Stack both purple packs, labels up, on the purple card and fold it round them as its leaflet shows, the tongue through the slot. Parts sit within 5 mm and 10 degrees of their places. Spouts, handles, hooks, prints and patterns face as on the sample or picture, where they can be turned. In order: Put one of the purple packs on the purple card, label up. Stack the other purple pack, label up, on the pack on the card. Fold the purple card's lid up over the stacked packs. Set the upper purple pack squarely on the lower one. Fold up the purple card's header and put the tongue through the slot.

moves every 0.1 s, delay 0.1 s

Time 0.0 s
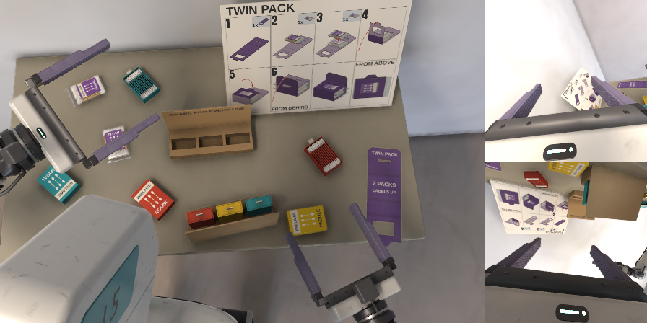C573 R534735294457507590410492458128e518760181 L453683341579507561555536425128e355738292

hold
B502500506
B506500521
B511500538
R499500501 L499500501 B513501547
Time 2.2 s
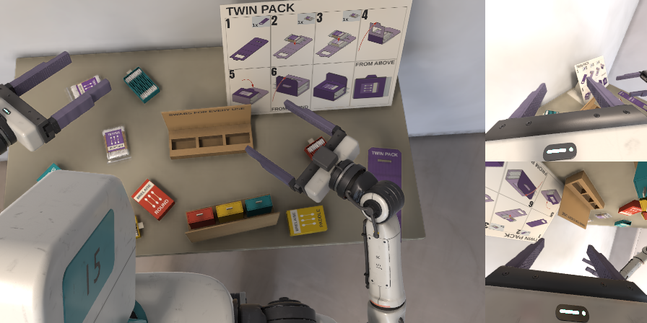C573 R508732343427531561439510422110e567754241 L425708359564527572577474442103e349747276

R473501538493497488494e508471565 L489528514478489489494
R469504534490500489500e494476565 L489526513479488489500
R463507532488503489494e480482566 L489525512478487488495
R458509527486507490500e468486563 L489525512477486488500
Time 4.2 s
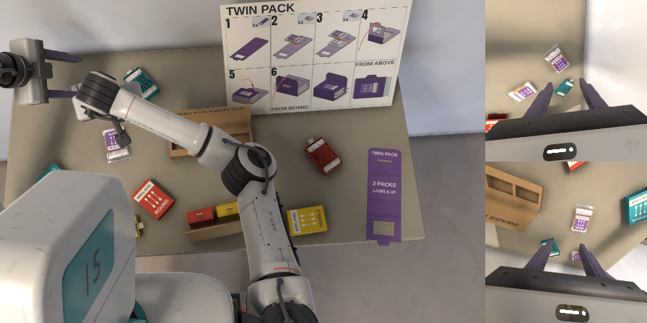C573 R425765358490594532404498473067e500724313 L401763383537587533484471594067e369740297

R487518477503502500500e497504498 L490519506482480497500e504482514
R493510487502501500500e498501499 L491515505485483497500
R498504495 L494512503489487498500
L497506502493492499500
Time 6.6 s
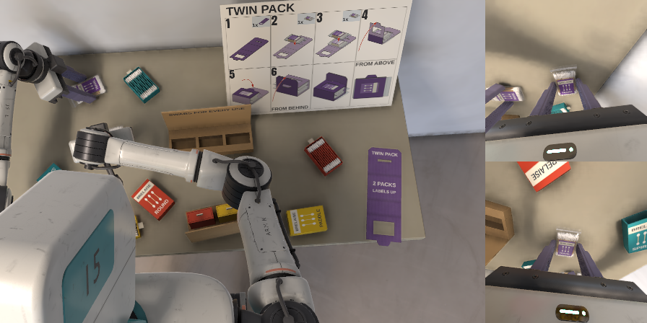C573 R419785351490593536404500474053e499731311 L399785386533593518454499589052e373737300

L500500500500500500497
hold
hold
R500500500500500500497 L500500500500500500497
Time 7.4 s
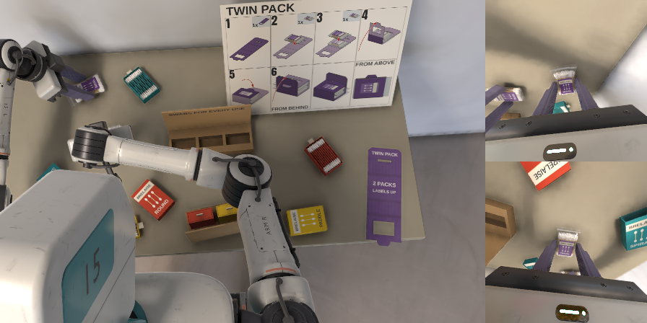C573 R419782351490593536404500473049e499730311 L399782386533593518454499589045e373737301

R507462503499485500500 L495462496505513505500
R512463506499478500500 L493463493507520507500
R514465507499474501500 L492464492509526508500e483486501
R515464507498472501500 L491466492510529509500e482485500
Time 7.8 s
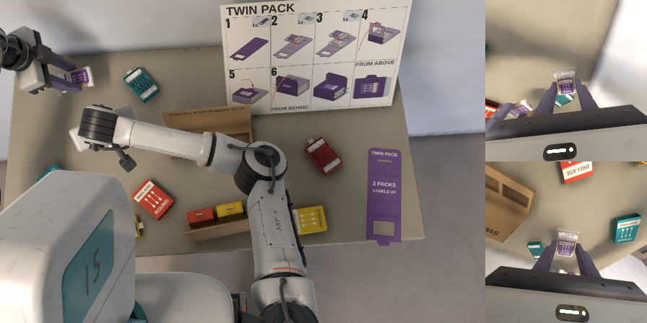C573 R423766352481593532414499450049e505722315 L397766384529594519476488596045e369732302

R516462507498471500500 L492467493511529509500
R516462507498471500500 L493467494510529509500e483483499
R514465506499472501500 L493467493510529509500e480479499
R511470505499472502500 L492467491510529509500e476476496
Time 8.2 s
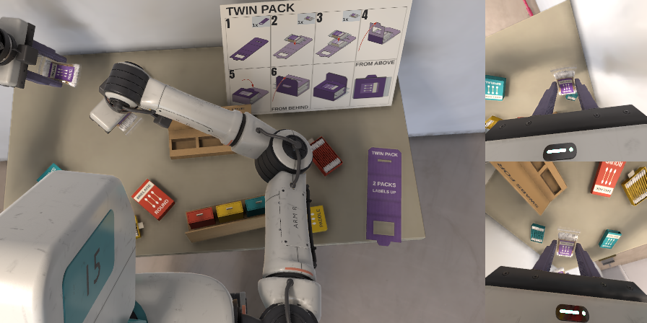C573 R430749355469593518443497418048e515714318 L393751381525594522522472593045e361725302

R509475504499473503500 L492470489509527509500e474473494
R506481503500479503500 L493476490507521508500e480479494
R504486502500485502500 L496483492505515505500e487487495
R502493500500492500500 L498492496503508502500e493494497
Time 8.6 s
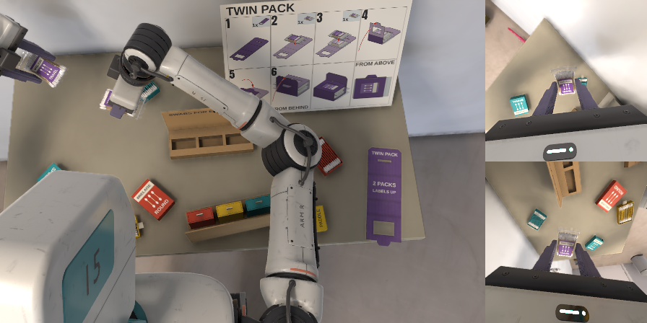C573 R433738357461592504477494403048e518708319 L390739376521594526559466573045e350714299

Le498497499
hold
L501500500
B499500499
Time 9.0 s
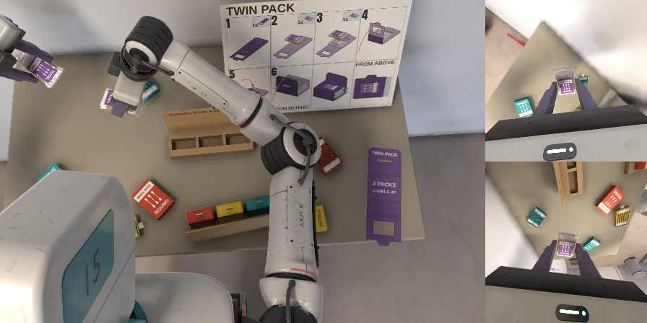C573 R433738357461592503479494402048e518707319 L390738376521594526561466572045e349713299

B495500493
L500500500 B486500481
R501500500 B476501467
R502499499 L502498499 B467501454
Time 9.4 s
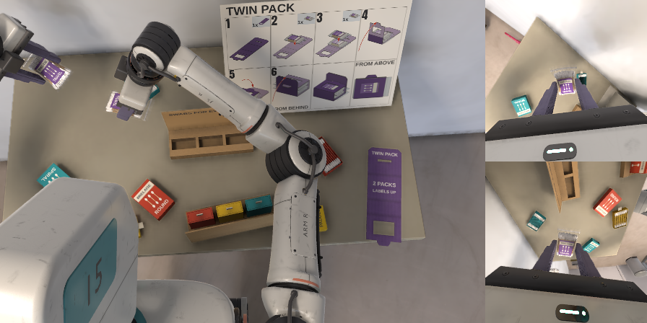C573 R438738354461592504476494403048e520707315 L395739375523594525563466569045e352713299

B460502444
R501499499 B454503436
R501499499 L501499499 B450503430
B448503427
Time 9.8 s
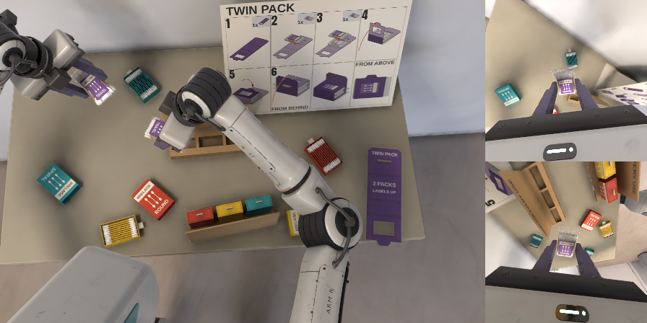C573 R461738336463592511459494409048e533707286 L422738364527594521575466557045e364713298

B448504426
B449504428
B453503434
B458502442
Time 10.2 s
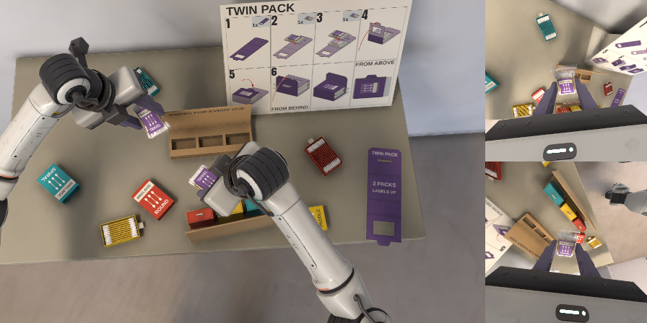C573 R483738309466592520440494421048e543707243 L452738345531594515586466539045e381713294

L500501501 B465502451
R499501501 L499501502 B473501462
B483501475
L499501501 B492500488
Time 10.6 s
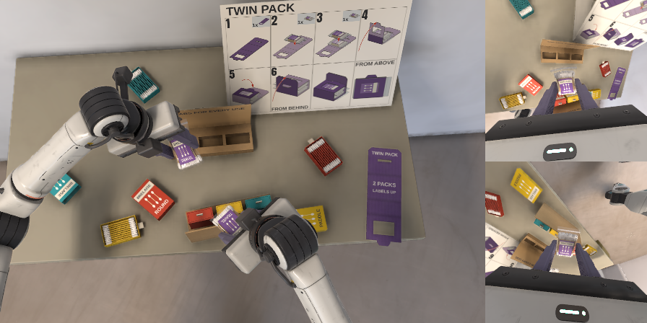C573 R494738289469592524429495430048e544707211 L469738329532594510590466526045e393713288

R499501502 L498501501 B499500493
L499501501 B501500486
B501500473
R502500499 L502500499 B500500461
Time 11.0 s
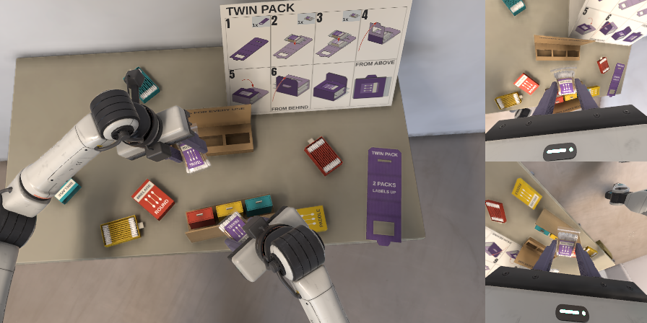C573 R497738287470592525426494433048e544707208 L473738328533594509591466523045e394713288

B499500450
L501500500 B499500441
B500500434
R501500499 L501500499 B500500428
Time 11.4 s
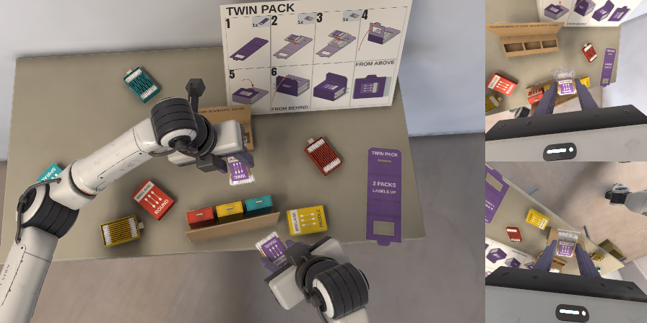C573 R516738276475592530416495445048e549707192 L499738321534594503594466508045e413713294

L501500499 B500500425
B500500424
B500500425
B500500429
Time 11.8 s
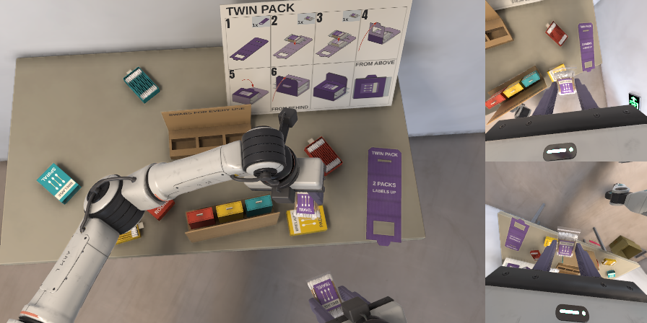C573 R541738253483592535405494468048e551707160 L536738300534594495593466484045e449713296

B500500434
B500500441
B500500449
R500500501 L499500501 B500500460
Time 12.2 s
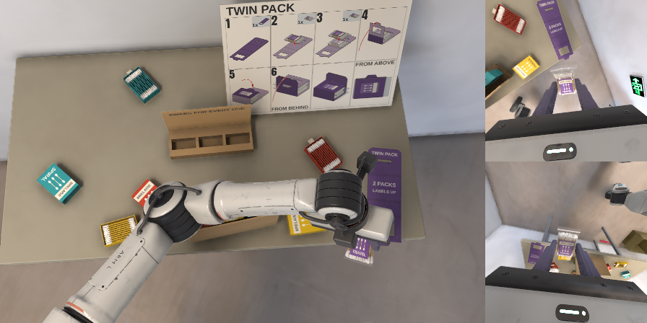C573 R553738234489592538401494485048e549707144 L556738282532594489589466469045e467713293

B500500472
R499499502 B500500484
L499500502 B502500496
R499500501 B508500507
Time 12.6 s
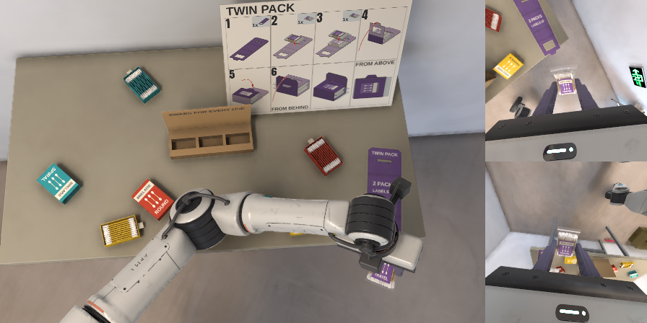C573 R558738226492592538400494492048e546707134 L564738273531594487586466462045e479713290

B518500517
B530500527
L501501501 B540501535
R501501502 B548502543
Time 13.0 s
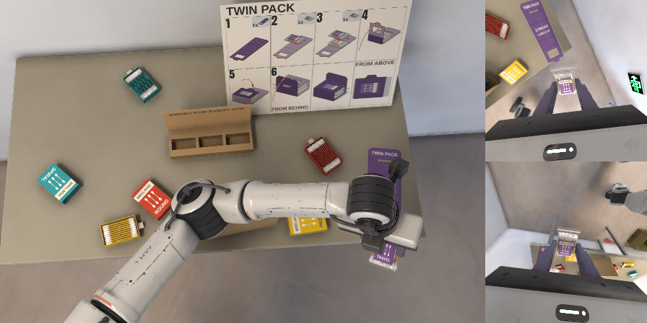C573 R563738237490592538401495486048e554707142 L566738284533594489588466468045e479713294

L500501502 B555503549
R500500501500499500500 B561503554
L500501501 B564503557
B565503559
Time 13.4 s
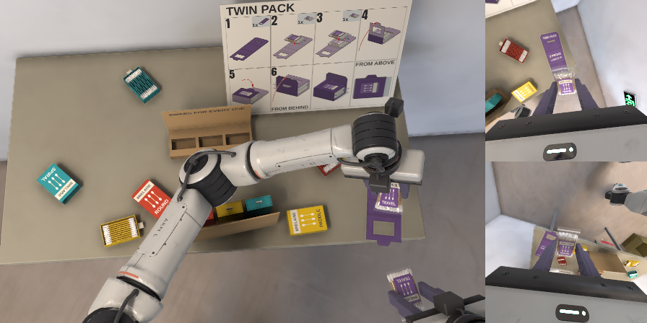C573 R574738265484592535405495470048e578707169 L570738313534594494592466482045e482713308

B565504559
B563504557
B559503553
B554502548
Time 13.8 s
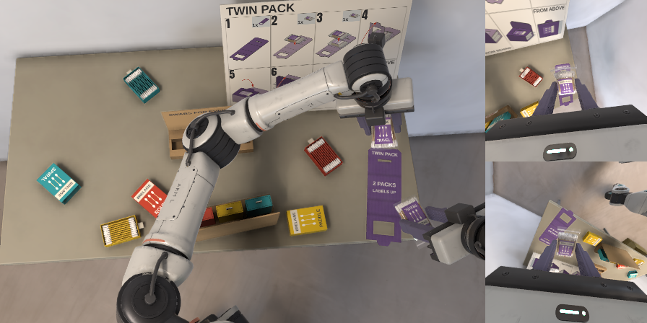C573 R581738303477592531412494452048e607707214 L567738349534594500594466500045e483713329

B547502541
B538501534
L500499499 B527501525
B517500516
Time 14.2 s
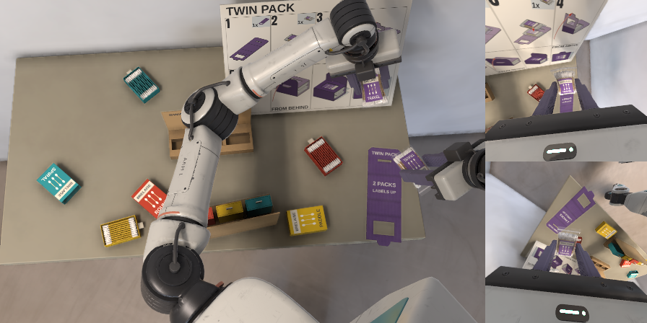C573 R582738323474592529418494443048e616707234 L564738367534594504593466510045e482713338

R500499498501501500500 L501499498
hold
hold
hold
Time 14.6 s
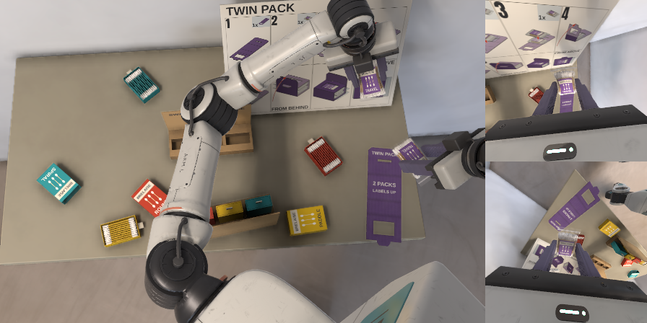C573 R582738326473592529418495443048e619707240 L563738369534594505593466511045e481713341

hold
hold
hold
R499512499500493500500 L505505492500505502500
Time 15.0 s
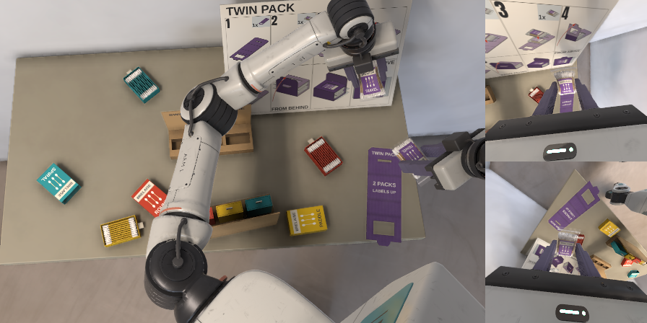C573 R582738326473592529418495443048e618707240 L563738369534594505593466511045e481713341

R498525499501485499500 L510511483499511503500
R498536499501478499500 L515516476499517505500e512498498
R497543498501474499500 L516519473499519506500e515495498
R497546498501473499500 L514515477499515505500
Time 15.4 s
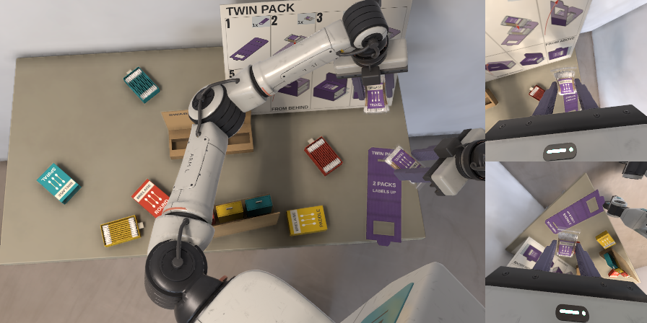C573 R581753325467592521439496421048e617713240 L569745360527596497596473490045e487713340

R498546498501472498500 L509510484499511503500
R497545498502472498500 L504505493
R498543498502474498500 L501502498
R499534498501479499500 L500501500500500500500
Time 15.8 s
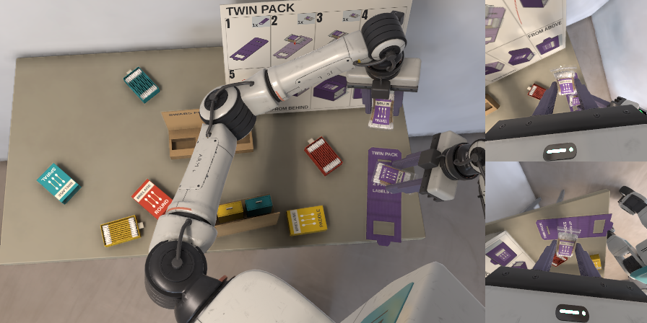C573 R580770324463592510472499404048e613718243 L572747356524597493595475481045e490713339

R499523498501485499500 L500500500
R500512499501492499500
hold
hold
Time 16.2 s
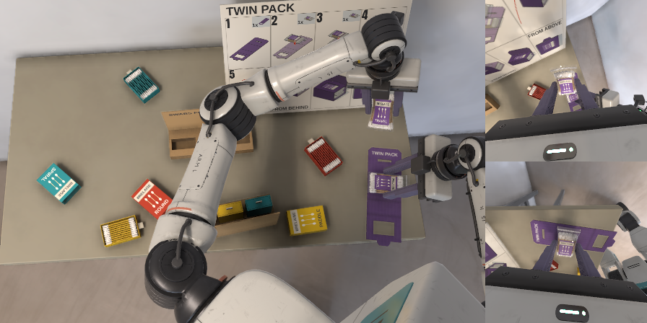C573 R580779324462593504490500400048e608720246 L572748356524597493595475481045e490713339

hold
hold
R502507500
R503513499
R502514499
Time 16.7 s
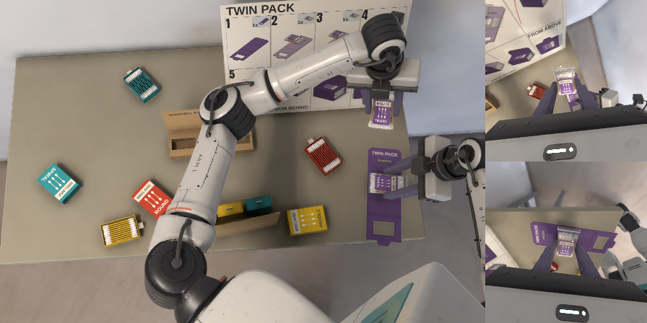C573 R580781324463593504490500400048e608720246 L572747356524597493595475481045e490713339

R501511500500500500519
R500506500
hold
R500500500
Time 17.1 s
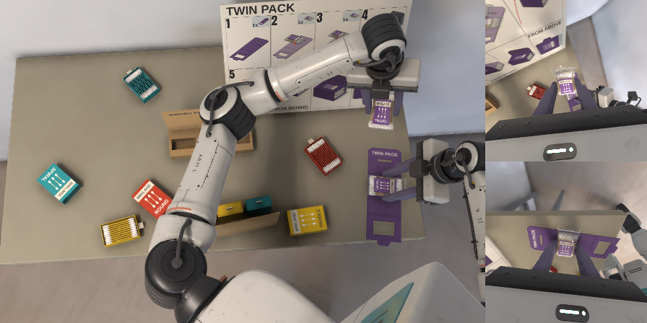C573 R581785324463593504490500400052e607722246 L572747356524597493595475481045e490713339

hold
hold
R500498500
R502488499500499500500
R504479497501497499503 L500501499500501500500
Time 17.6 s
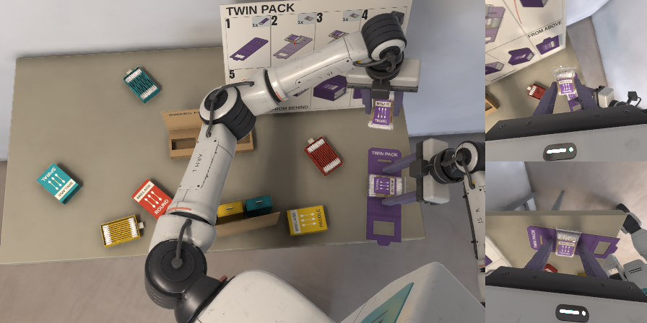C573 R581784324463593504490500400067e607722246 L572748356524597493595475481045e490713339

R502483491503489496500 L501505494500507502500
R500491483505479493506 L503510488500515505500
R498498479506474492500 L505514482500522507500e516489498
R498501478506473492500 L506516478500526509500e519486496
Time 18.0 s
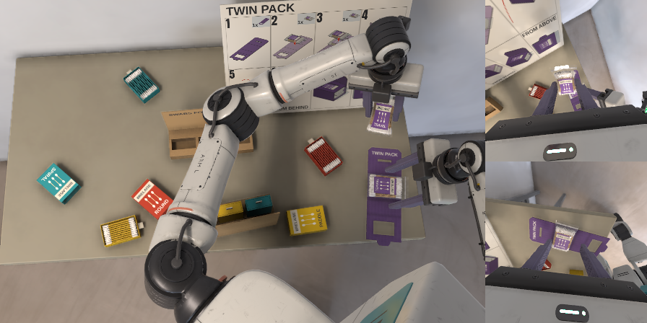C573 R581778320468595502508505400073e611719243 L572750353520598491593478470045e493713338

R498502479506473492500 L505517478500527509500e523487494
R498501480507473492505 L505517478499527509500e525490491
R497501480507473492500 L505517479499527509500e526494488
R497501480506473492503e510503488 L505517479500527508500e527492488
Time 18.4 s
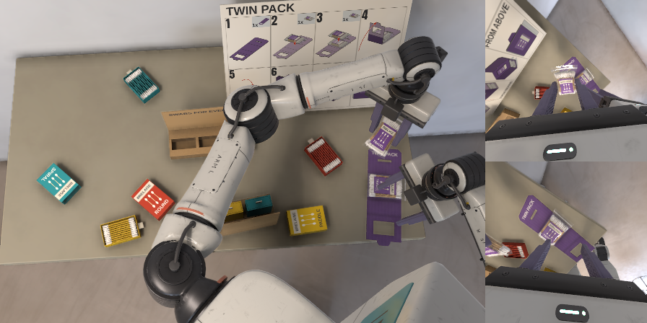C573 R581778310480598501548511413078e617720238 L574757344501599486576490436045e502707336

R497501480506474492500 L506518479500527508500e527493486
R497501480506474492503 L506517480500527509500
R497501481506473491500 L506517480500527509500
R497501481507473491503 L505517481500527509500
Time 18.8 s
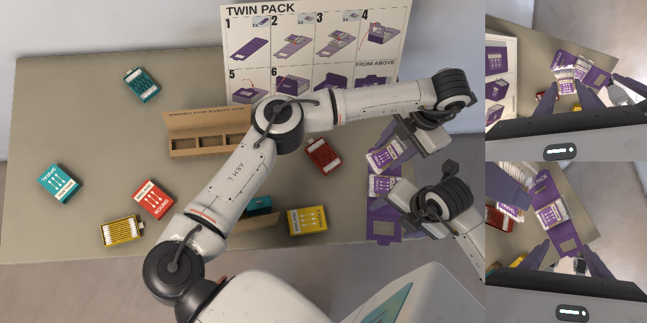C573 R579779301491599506580511441084e622721232 L577765335482598489544498410045e515705329

R497500481506474492500 L505517481499527508500
R497500482506475493500 L506516482499526508500
R497500487505480494500 L505513486500521507500
R498501491503487496500 L504509490500515505500
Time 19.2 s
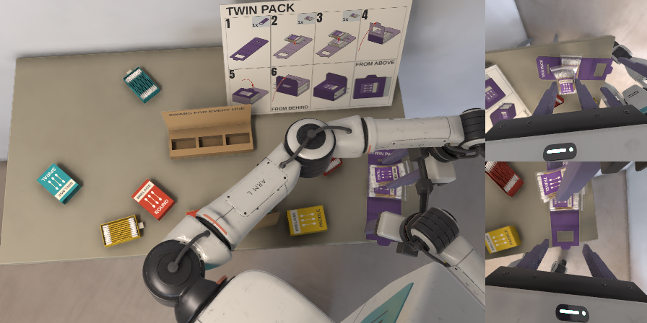C573 R578779293500599515597503478087e626719226 L579772326467594498505500400045e527706318

R499500495501493498500 L502504495500508502500
hold
hold
hold
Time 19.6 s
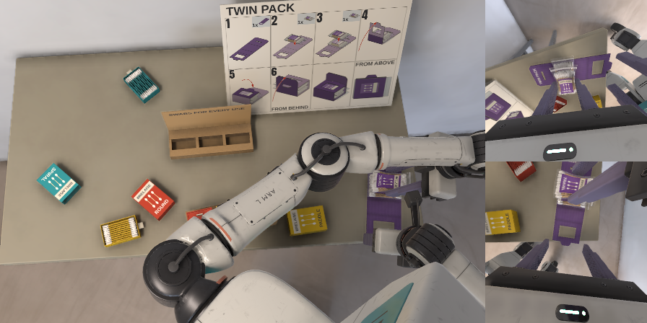C573 R577779291502598518600500491087e628719224 L580775323462593504490500400045e531707314

L501507500500498500500
L501513500500497500500
L501514500500498500500
L500510500500499500522
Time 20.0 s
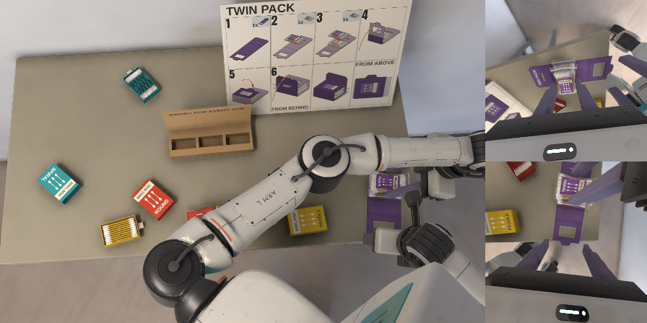C573 R577779291502598518600500491087e628719224 L580778324462593503493500400045e532709313

L500505500
hold
L500500500
L500498500
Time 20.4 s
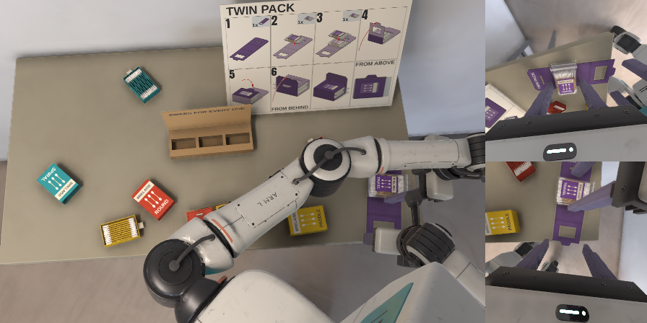C573 R577779291502598517600500491087e628719224 L581780323462593502493500400067e532710312

L502489500500499500500
L504479500500497500497
L503482499500488500500
L500490498500479500500
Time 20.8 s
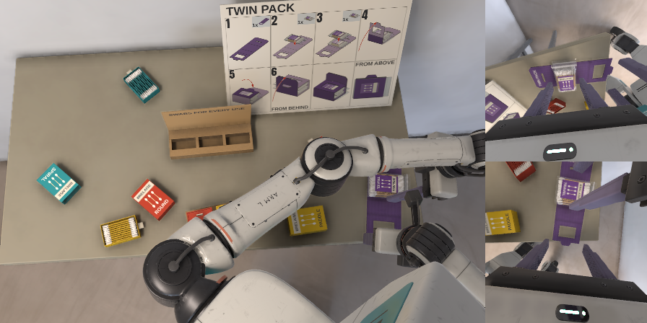C573 R577779291502598517600500491087e628719224 L581776324462593502496500400067e533707312

L498496499500474500500
L498498500499473501497
L498500500499473501500
L499500499500474500497
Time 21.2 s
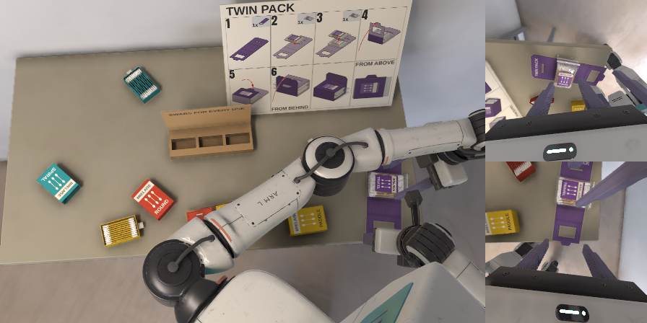C573 R577779291502598517600500491087e628719224 L581773323464592488532500405061e533706311

L498500500500474500500
L499499500499473500497
L500500500499473501500
L500500500500473501497
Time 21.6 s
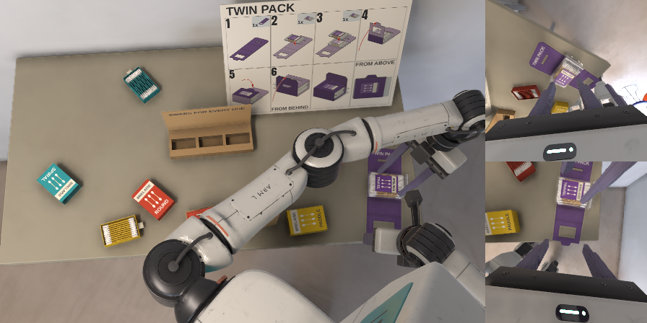C573 R577779291502598518600500491087e628719224 L581772323473592472570499429055e527708318

L500500500500473501500
L499499501499473500497
L500499501499473500500
L500500502499475501497
